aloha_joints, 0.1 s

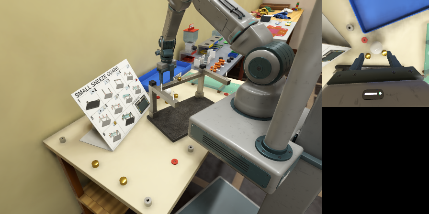R joints -4 53 -14 94 21 35 -24, 611 -58 109, 1 0 -100, 4 -100 0, 67. Torso joints 607. Base. Camera -186 611 630, 65 -51 -56, -63 -78 -2
[-0.071, 0.928, -0.253, 1.634, 0.361, 0.618, -0.415, 0.61, 0.607, 0.000, 0.000, 0.000]

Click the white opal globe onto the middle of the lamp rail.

[-0.065, 0.938, -0.251, 1.623, 0.361, 0.614, -0.418, 0.61, 0.607, 0.000, 0.000, 0.000]
